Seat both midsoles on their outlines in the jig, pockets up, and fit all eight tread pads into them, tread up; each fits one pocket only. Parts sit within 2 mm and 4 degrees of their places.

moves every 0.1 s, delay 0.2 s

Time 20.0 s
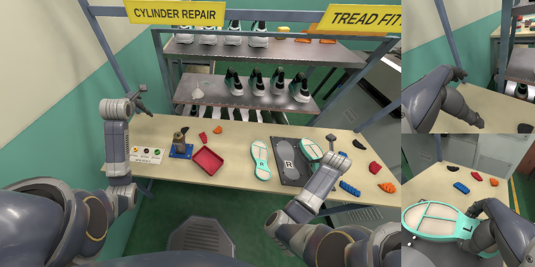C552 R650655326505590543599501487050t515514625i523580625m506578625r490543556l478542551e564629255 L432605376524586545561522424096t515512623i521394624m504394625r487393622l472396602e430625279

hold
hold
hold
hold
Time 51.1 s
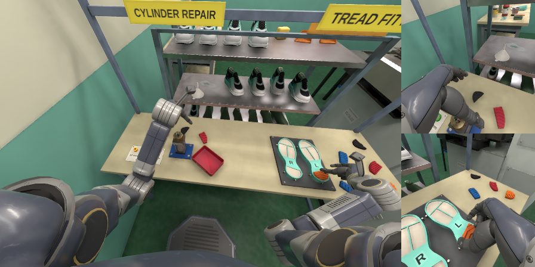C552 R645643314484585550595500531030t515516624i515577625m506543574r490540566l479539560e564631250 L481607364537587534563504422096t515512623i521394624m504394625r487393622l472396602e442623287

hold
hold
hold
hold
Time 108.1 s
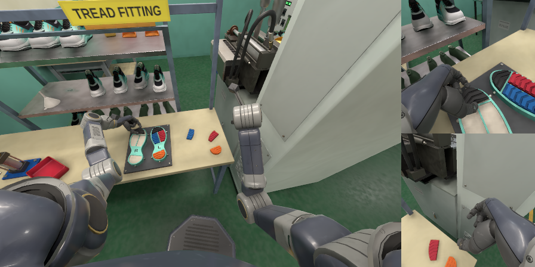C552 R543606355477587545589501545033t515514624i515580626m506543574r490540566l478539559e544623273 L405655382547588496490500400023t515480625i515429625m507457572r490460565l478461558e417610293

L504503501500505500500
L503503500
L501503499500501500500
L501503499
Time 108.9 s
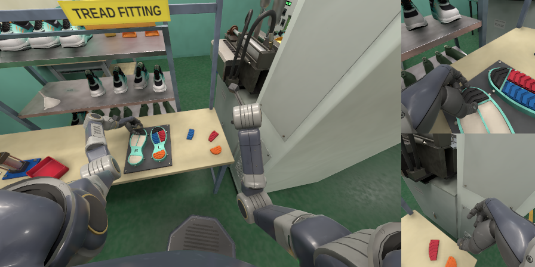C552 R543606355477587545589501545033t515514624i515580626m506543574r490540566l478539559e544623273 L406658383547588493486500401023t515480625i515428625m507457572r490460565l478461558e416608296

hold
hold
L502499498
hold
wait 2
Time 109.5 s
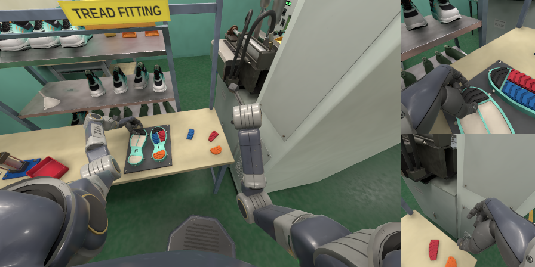C552 R543606355477587545589501545033t515514624i515580626m506543574r490540566l478539559e544623273 L406658383547588493486500401023t515480625i515428625m507457572r490460565l478461558e416608295

L501497498500499500500
L501497498500498500500
L501499498500498500500
hold
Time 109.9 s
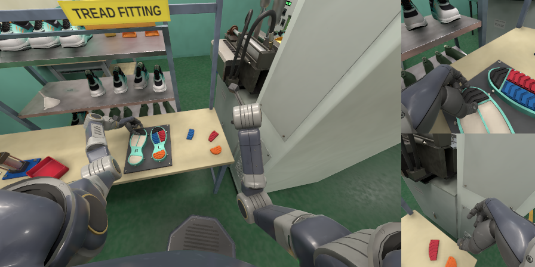C552 R543606355477587545589501545033t515514624i515580626m506543574r490540566l478539559e544623273 L406657382547588493486500401023t515480625i515428625m507457572r490460565l478461558e416609295

L501500499
hold
hold
hold
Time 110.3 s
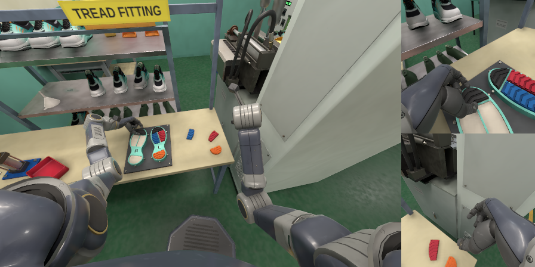C552 R543606355477587545589501545033t515514624i515580626m506543574r490540566l478539559e544623273 L406658382548588494488500401023t515480625i515428625m507457572r490460565l478461558e417610294

Lt500499500i500501500
Lt499500500i500501500
Lt500502500i500498500
Lt500503500i500497500
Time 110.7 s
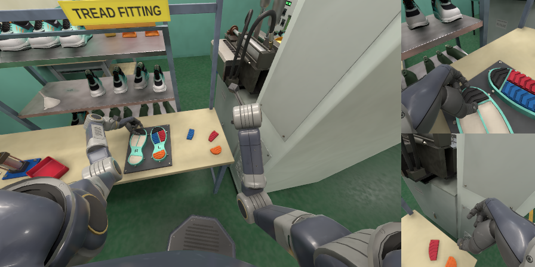C552 R543606355477587545589501545033t515514624i515580626m506543574r490540566l478539559e544623273 L407658382548588494488500401023t515480625i515428625m507457572r490460565l478461558e417610294

Lt500504500i500496500
hold
Lt500501500i500498500m500500501r500500501l500500501
Lt501500500
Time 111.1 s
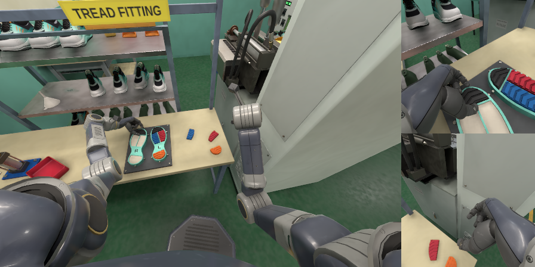C552 R543606355477587545589501545033t515514624i515580626m506543574r490540566l478539559e544623273 L407658382548588494488500401028t514484625i515424625m507457572r490460565l478461558e417610294

Lm500500501
Lm500500501
L501493498
L501484498
L500483499
L501491499
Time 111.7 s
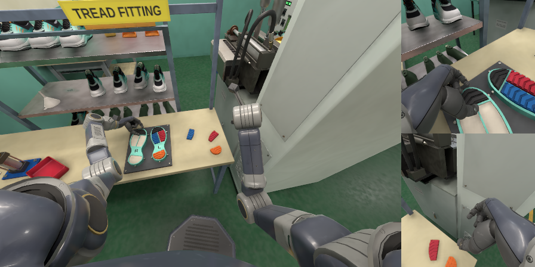C552 R543606355477587545589501545033t515514624i515580626m506543574r490540566l478539559e544623273 L407655382548588494488500401030t515484625i515423625m507457574r490460566l478461559e417610294

L501497499
hold
hold
R501499501 L517484495500497500500t500504499i500495500
R502499503 L534470490500495500500
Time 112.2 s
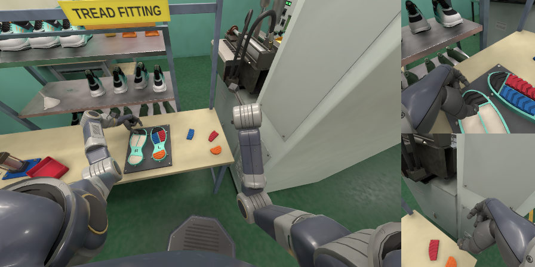C552 R543606355477587545589501545033t515514624i515580626m506543574r490540566l478539559e544623273 L406653382548588494488500401030t515484625i515423625m507457574r490460566l478461559e417610294

R503500502 L545471486500494500500t500503500
L550478486500494499500e522522477
L552485486500494499500
L553489486500494499500
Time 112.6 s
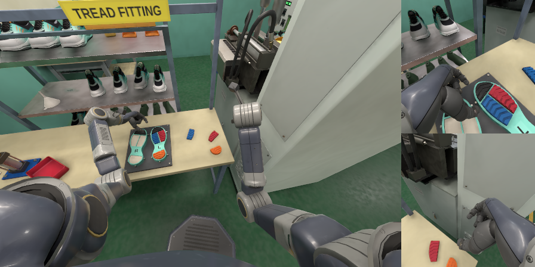C552 R543606357477587544589501545033t515514624i515580626m506543574r490540566l478539559e544623274 L424642378548588498497500400036t515488624i515418625m507457574r490460566l478461559e426620285

L554492485500493499500
R501499499 L554494485500493500500
L554496485500494500500
L554498485500494499500
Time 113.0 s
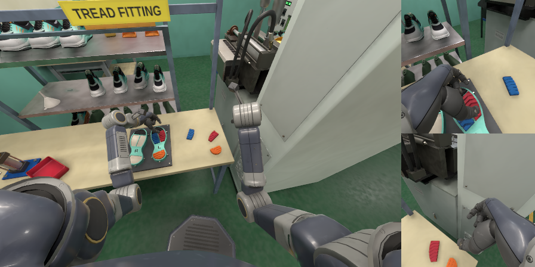C552 R543606357477587544589501545033t515514624i515580626m506543574r490540566l478539559e544623274 L447638372548588504508500400036t515488625i515418625m507457574r490460566l478461559e437627275

L554500485500494499500
L553502485500494499500
L553504485500494500500
L553506485500493500500
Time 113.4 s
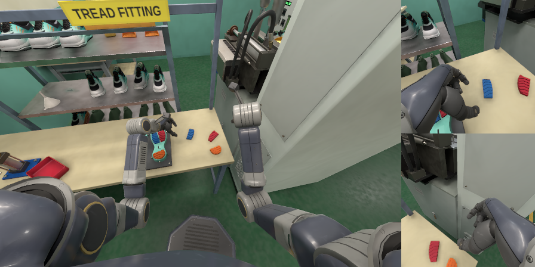C552 R543606357477587545589501545033t515514624i515580626m506543574r490540566l478539559e544623274 L471638366548587508517500401036t515488625i515418625m507457574r490460566l478461559e443631266

L553508485501493499500
L553510486501494499500
L551513486500494500500
L550516486500493500500
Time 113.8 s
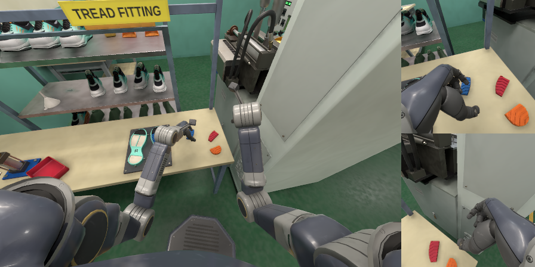C552 R543606357477587545589501545033t515514624i515580626m506543574r490540566l478539559e544623274 L494642360547587514527501404036t515488625i515418625m507457574r490460566l478461559e446631262

L548522487500493499500
L545526487500493499500
L535527490500493499500
L523525493500494499500
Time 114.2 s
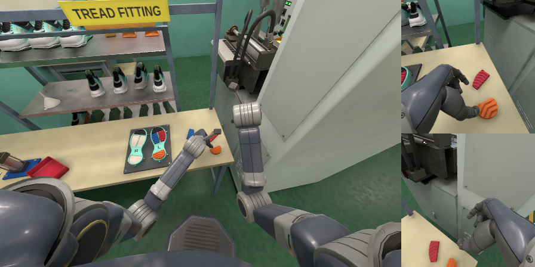C552 R543606357477587545589501545033t515514624i515580626m506543574r490540566l478539559e544623274 L516652354546587518536500407036t515488625i515418625m507457574r490460566l478461559e449631265

L511515496500496500500
L503504498
hold
hold
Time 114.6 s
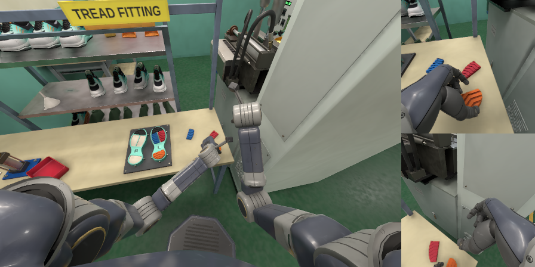C552 R543606357477587545589501545033t515514624i515580626m506543574r490540566l478539559e543623274 L522659353545587521542500409036t515488625i515418625m507457574r490460566l478461559e451631267

hold
hold
R499499499 L499500500
R498499499 L498500500
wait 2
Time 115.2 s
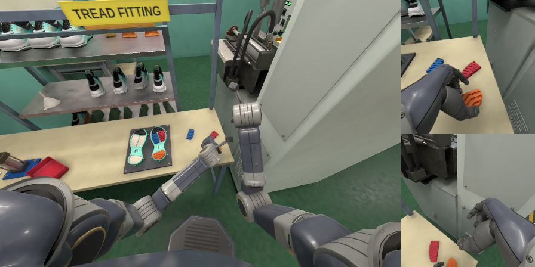C552 R542606357477587545589501545033t515514624i515580626m506543574r490540566l478539559e543623274 L521659353545587521542500409036t515488625i515418625m507457574r490460566l478461559e451631267

hold
L501509497500500499500
L502518496500499499500
L501518496
L501513498
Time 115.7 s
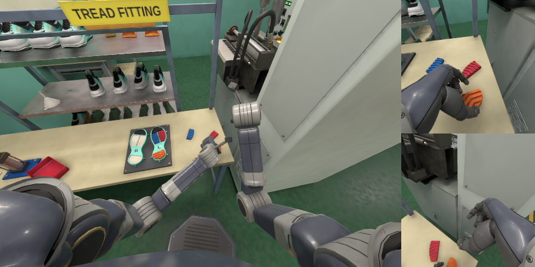C552 R542606357477587545589501545033t515514624i515580626m506543574r490540566l478539559e543623274 L522660353545587521542500409036t515488625i515418625m507457574r490460566l478461559e451631266

L500507499
hold
hold
hold
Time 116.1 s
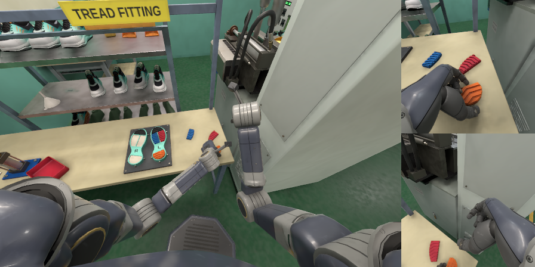C552 R542606357477586545589501545033t515514624i515580626m506543574r490540566l478539559e543623274 L522666352546586521543500410036t516488625i515418625m507457574r490460566l478461559e451631265

L500499499t499494500i500505500
L500498499
L500498500501500500500i500505500
Lt500496500i500505500
Lt500496500i500505500
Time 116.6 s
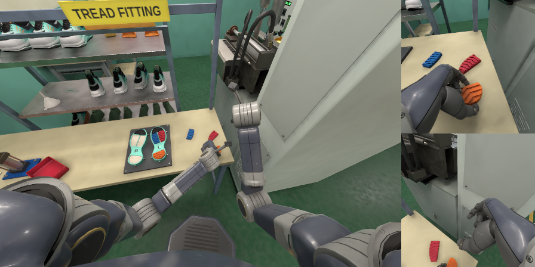C552 R542606357477587544589501545033t515514624i515580626m506543574r490540566l478539559e543623274 L522666352545586522543500410028t515483625i515423625m507457574r490460566l478461559e451631265

Lt500499500i500501500l501500500
Lm500500499
Lr500499499
L500498499l500500499
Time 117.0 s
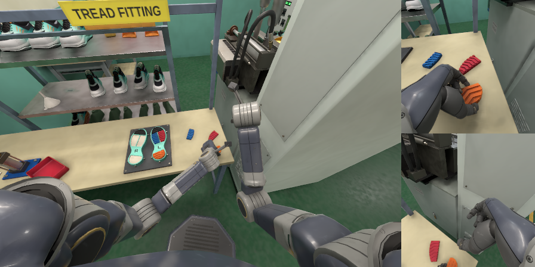C552 R542606357477587545589501545033t515514624i515580626m506543574r490540566l478539559e543623274 L522666352546586522543500410027t515482625i515424625m507457574r490460566l479461559e451631265

L499489499m500500499
L498478499t500498500i500502500
L488467497500502500500
L475462496500505500500
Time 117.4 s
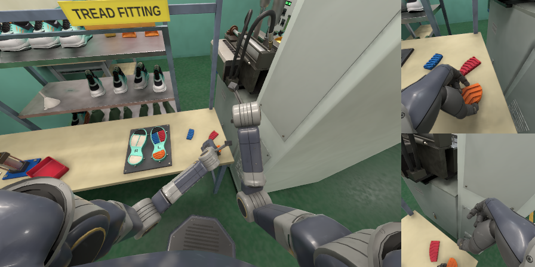C552 R542606357477587545589501545033t515514624i515580626m506543574r490540566l478539559e543623274 L522661352546586522543500410027t515482625i515424625m507457573r490459565l479461558e451631265

L465466494500506500500i501502500
L459472493500506500500
L455478492500506500500i500502500
L453483492500506500500
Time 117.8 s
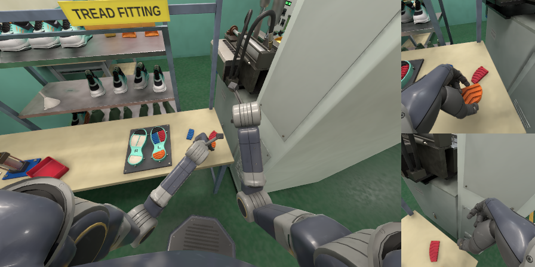C552 R542606357477586545589501545033t515514624i515580626m506543574r490540566l478539559e543623274 L510648350547586519536500407027t515482625i515425626m507457572r490459565l479461558e448632260

L452486492500506500500
L451488492500506501500
L451491492500506501500
L451494492500506501500
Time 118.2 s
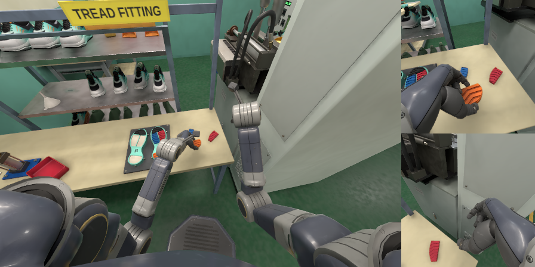C552 R542606357477587545589501545033t515514624i515580626m506543574r490540566l478539559e544623274 L489641347549586514528500404026t515482625i515425626m507457572r490459565l479461558e447632249

L451496492500506500500
L450497492500506500500
L450498492500506501500
L451500492500506501500
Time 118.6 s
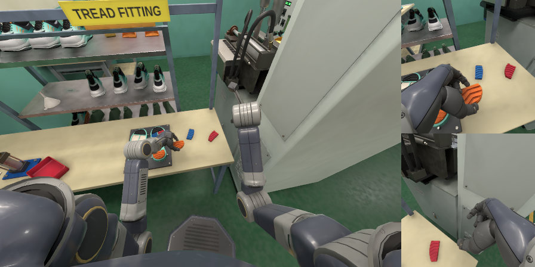C552 R542606357477587545589501545033t515514624i515580626m506543574r490540566l478539559e544623274 L467638344550586510520500402026t515482625i515425626m507457572r490459565l479461558e449632244

L451502492500506500500
L450504492500506500500
L451506492500506501500
L451508492499506501500
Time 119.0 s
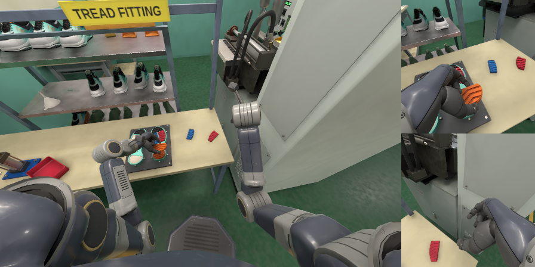C552 R542606357477587545589501545033t515514624i515580626m506543574r490540566l478539559e544623274 L445639340550586506511501401026t515482625i515425626m507457572r490459565l479461558e450632249

L452511492499506500500
L453515492500506500500e480497520
L457522492500506501500
L463526493500506501500
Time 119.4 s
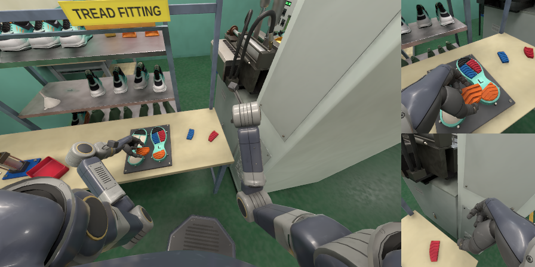C552 R542606357477587545589501545033t515514624i515580626m506543574r490540566l478539559e544623274 L421644337550586500500500400026t515482625i515425626m507457572r490459565l479461558e443631261

L479523496500506501500
L494516499500505501500
L501508500500503501500
hold
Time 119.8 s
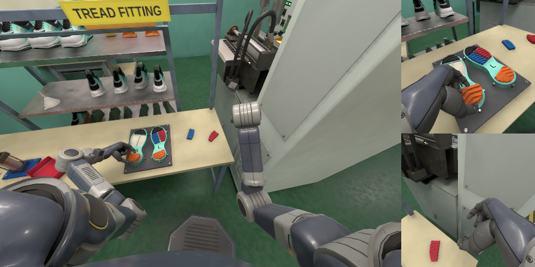C552 R543606357477587545589501545033t515514624i515580626m506543574r490540566l478539559e544623274 L410653335550586496492500400026t515482625i515425626m507457572r490459565l479461558e438630265

hold
hold
hold
hold
hold
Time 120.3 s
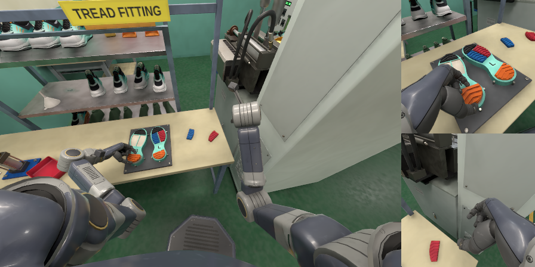C552 R542606357477587545589501545033t515514624i515580626m506543574r490540566l478539559e544623274 L410655335549587495491500400026t515482625i515425626m507457572r490459565l479461558e438630265

L502499498
hold
hold
hold
L501503500500501500500
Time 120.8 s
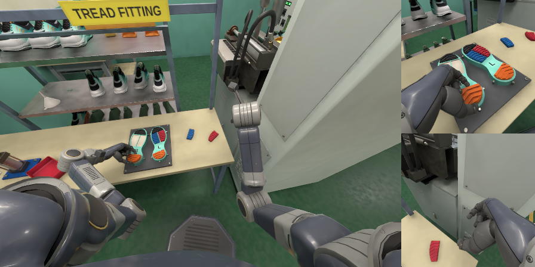C552 R542606357477587545589501545033t515514624i515580626m506543574r490540566l478539559e544623274 L411655335549587495491500400026t515482625i515425626m507457572r490459565l479461558e438630265

L501506501
L501506500500501500500
L501504499
L501502499
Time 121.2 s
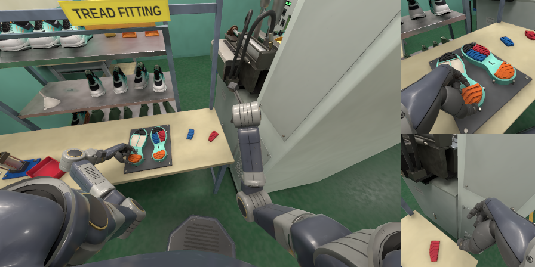C552 R542606357477587545589501545033t515514624i515580626m506543574r490540566l478539559e544623274 L411657335550587495490500401026t515482625i515425626m507457572r490459565l479461558e438630265

hold
hold
hold
L501499499t500499500i500501500
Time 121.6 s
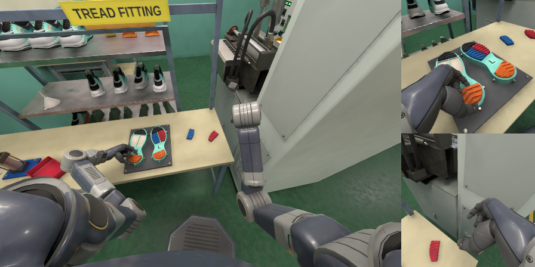C552 R542606357477587545589501545033t515514624i515580626m506543574r490540566l478539559e544623274 L411658335550587495489500401027t515482625i515425626m507457572r490459565l479461558e438630265

Lt500501500i500499500
Lt500502500i500498500
L500499499t500504500i500496500
Lt500505500i500496500
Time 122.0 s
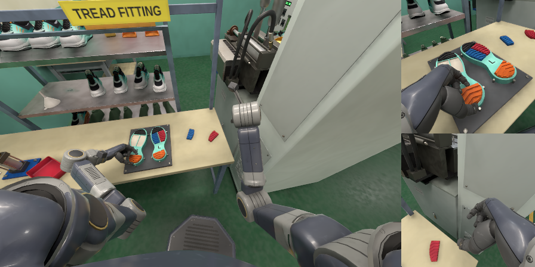C552 R542606357477587544589501545033t515514624i515580626m506543574r490540566l478539559e544623274 L411658335549587495489500401028t515483625i515424626m507457572r490459565l479461558e438630265

Lt500503500m500500501
Lr500500501l500500501
Lm500500501
Lt500499500m500500501
L501497499
L501489499
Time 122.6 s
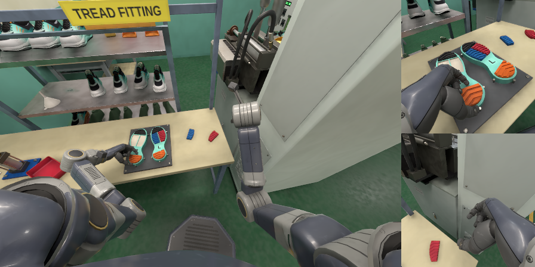C552 R542606357477587545589501545033t515514624i515580626m506543574r490540566l478539559e544623274 L411658335549587494489500401034t515487625i515420626m507457574r490459566l479461559e438630265

L501482499
L501487499
L501495499
hold
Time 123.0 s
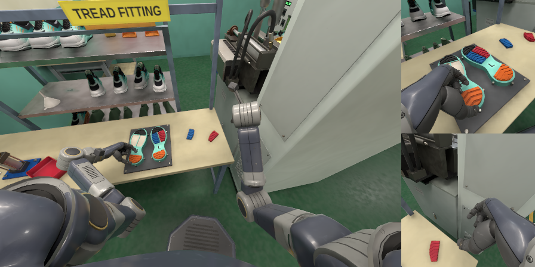C552 R542606357477587545589501545033t515514624i515580626m506543574r490540566l478539559e544623274 L411653335549587495489500401033t515486625i515420626m507457574r490459566l479461559e437630266

hold
L497500501495500501500
L493501502490500501500
L495504502492500501500
L499507499
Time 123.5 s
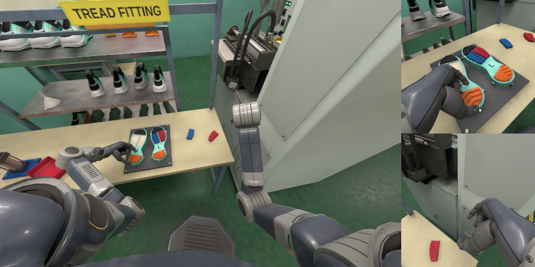C552 R542606357477587545589501545033t515514624i515580626m506543574r490540566l478539559e544623274 L410653335549587492489497401033t515486625i515420626m507457574r490459566l479461559e436630267

L501505496
L501501495
L501499493
L501499492
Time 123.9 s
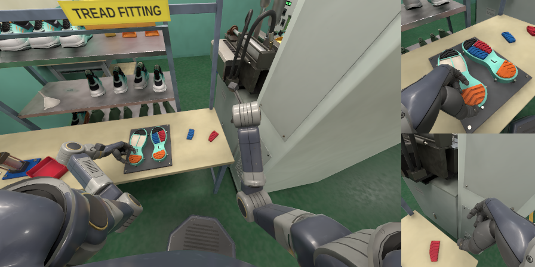C552 R543606357477587544589501545033t515514624i515580626m506543574r490540566l478539559e544623274 L409655335548586485489489401033t515486625i515420626m507457574r490459566l479461559e434629269

L501496495
L501493499501500500500
L504493503506500499500
L508494505510500499500
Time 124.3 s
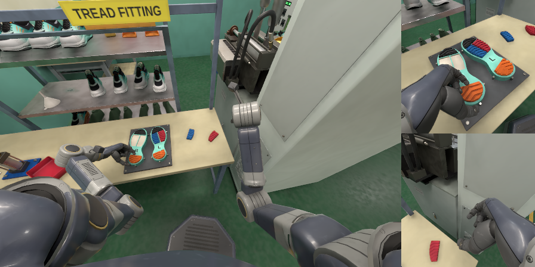C552 R542606357477587545589501545033t515514624i515580626m506543574r490540566l478539559e544623274 L409654333548586486489490401033t515486625i515420626m507457574r490459566l479461559e435629268

L506496503507500499500
L502498500503500500500
hold
L501500499
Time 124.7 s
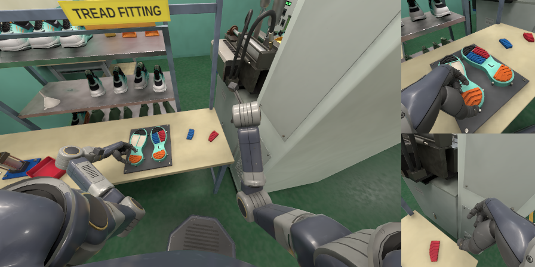C552 R542606357477587545589501545033t515514624i515580626m506543574r490540566l478539559e544623274 L411652335549587494489500401033t515486625i515420626m507457574r490459566l479461559e437630266

L502496500500499500500i500501500
L505477501500493500500t501494499i501506499
L509457503500487500500t500497500i500503500
L514450506500484499500t500493499i500507499m500500499
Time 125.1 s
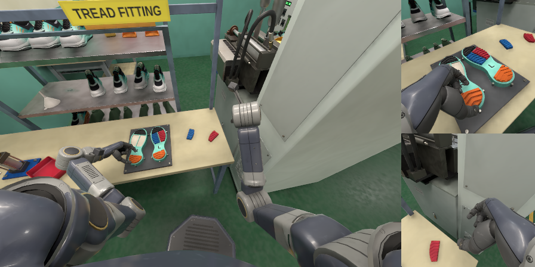C552 R543606357477587544589501545033t515514624i515580626m506543574r490540566l478539559e544623274 L411651335549587496491500400033t515486625i515421626m507457574r490459566l479461559e438630266

L519451509500484499500t500501500i500499500m499500500
L524455512500484500500t500502500m500500501
L528458516501484500500m500500501
L532464519501483499500
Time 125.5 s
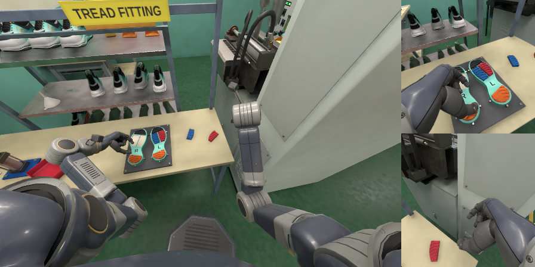C552 R542606357477587545589501545033t515514624i515580626m506543574r490540566l478539559e544623274 L418630339549587507515500401026t515482624i515425625m506457574r490459566l479461559e440630266

L536470521500483499500
L540476523500484499500
L543483525500484499500
L544491526501483500500
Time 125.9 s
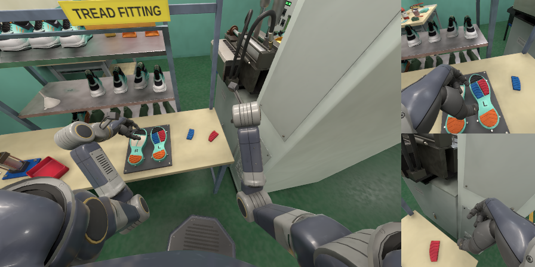C552 R542606357477587545589501545033t515514624i515580626m506543574r490540566l478539559e544623274 L432615349546587520540500408029t515484624i515423625m506457574r490459566l479461559e442630270

L544499526501483500500
L544507526500484500500
L543513526500484500500
L540520524501483499500
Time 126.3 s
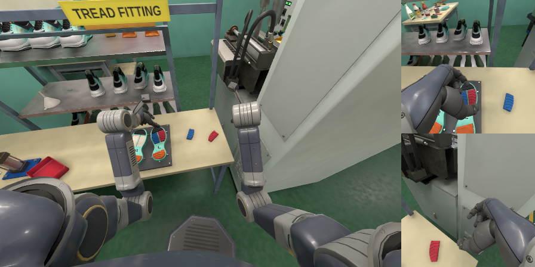C552 R542606357477587545589501545033t515514624i515580626m506543574r490540566l478539559e544623274 L451613361540587531561500421029t515484624i515423625m506457574r490459566l479461559e446629274

L538526522501483499500
L534532520501483500500
L530537518501483500500
L527541516501484500500
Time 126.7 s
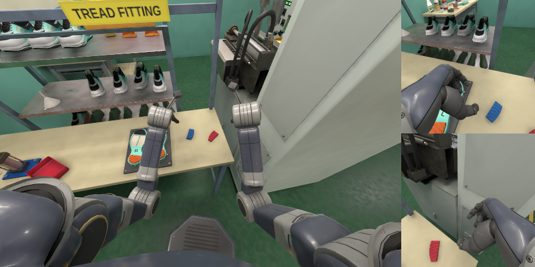C552 R542606357477587545589501545033t515514624i515580626m506543574r490540566l478539559e543623274 L469623372531586540579500438029t515484624i515423625m506457574r490459566l479461559e452627278

L523544513500484500500
L519546510500483499500
L515547508501483499500
L510541505501484500500
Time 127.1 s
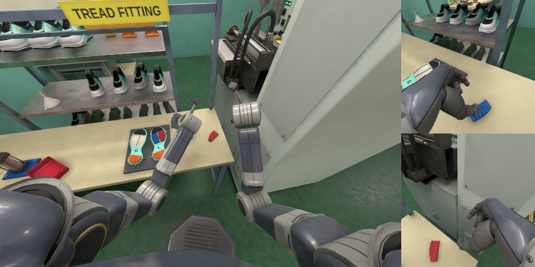C552 R542606357477587545589501545033t515514624i515580626m506543574r490540566l478539559e543623274 L479639379521586546590501457029t515484624i515423625m506457574r490459566l479461559e456626280

L506532502500485500500
L503517500500490499500
hold
hold
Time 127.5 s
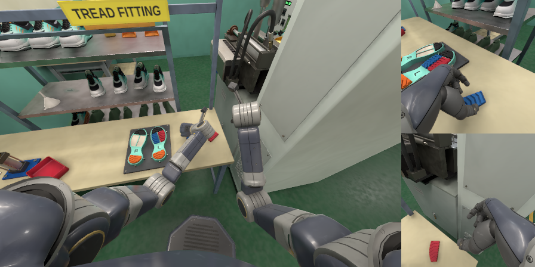C552 R542606357477587545589501545033t515514624i515580626m506543574r490540566l478539559e543623274 L483657382509586550598501480029t515484624i515423625m506457574r490459566l479461559e462622285

hold
L499500499
hold
L499500499
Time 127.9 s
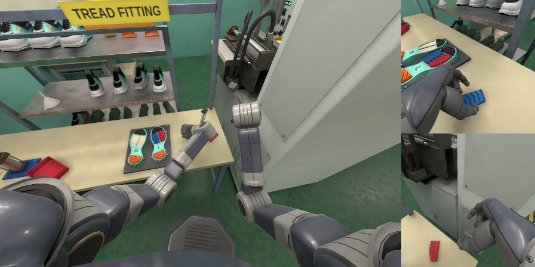C552 R542606357477587545589501545033t515514624i515580626m506543574r490540566l478539559e543623274 L483658382508586551599500483029t515484624i515423625m506457574r490459566l479461559e463622286

L499501499
hold
hold
hold
